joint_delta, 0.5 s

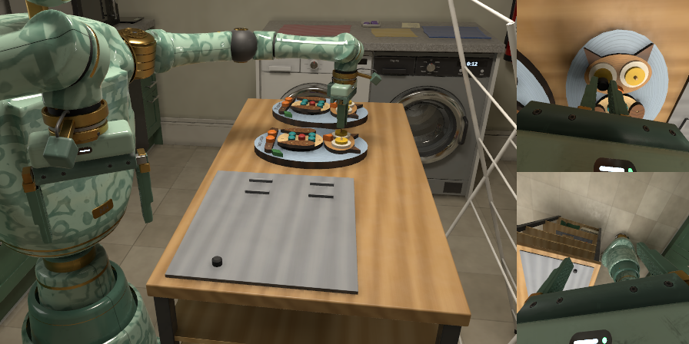R joints 128 52 -103 99 -112 121 -135, 481 -283 267, 1 0 -100, -65 -76 0, 110. L joints 85 70 -75 54 120 -107 22, 471 636 79, 0 -1 -100, 9 -100 1, 19. Torso joints 304. Base. Camera 912 -631 594, -44 77 -45, 87 49 -2

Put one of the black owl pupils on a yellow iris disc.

L497499500501499503500481 B500500500
